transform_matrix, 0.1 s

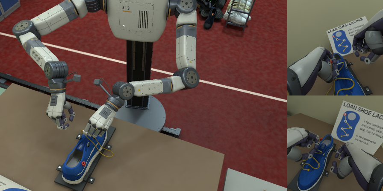R 649 -192 1014, 9 37 -92, 97 -24 0, 5, tips 17 33 106, 18 61 108, 6 43 74, -10 40 66, -21 39 59. L 686 -112 1014, 34 -45 -83, -87 17 -46, 0, tips 18 -37 106, 20 -52 108, 7 -44 66, -10 -42 59, -22 -41 53. Base. Camera 1253 139 1945, -65 -5 -76, -12 99 4
right matrix: 0.217 0.972 0.092 0.649 0.897 -0.235 0.375 -0.192 0.386 0.002 -0.923 1.014; gripper: 0.005; thumb: 0.017 0.033 0.106; index: 0.018 0.061 0.108; middle: 0.006 0.043 0.074; ring: -0.010 0.040 0.066; little: -0.021 0.039 0.059
left matrix: -0.347 -0.873 0.343 0.686 -0.878 0.174 -0.446 -0.112 0.330 -0.455 -0.827 1.014; gripper: 0.000; thumb: 0.018 -0.037 0.106; index: 0.020 -0.052 0.108; middle: 0.007 -0.044 0.066; ring: -0.010 -0.042 0.059; little: -0.022 -0.041 0.053
base: 0.000 0.000 0.000

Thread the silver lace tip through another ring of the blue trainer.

right matrix: 0.216 0.972 0.093 0.649 0.897 -0.235 0.375 -0.192 0.386 0.002 -0.922 1.015; gripper: 0.004; thumb: 0.018 0.033 0.107; ring: -0.010 0.040 0.065; little: -0.021 0.039 0.060
left matrix: -0.346 -0.874 0.340 0.667 -0.878 0.175 -0.446 -0.148 0.331 -0.453 -0.828 1.013; thumb: 0.018 -0.040 0.105; index: 0.020 -0.049 0.106; middle: 0.007 -0.044 0.065; ring: -0.010 -0.042 0.058
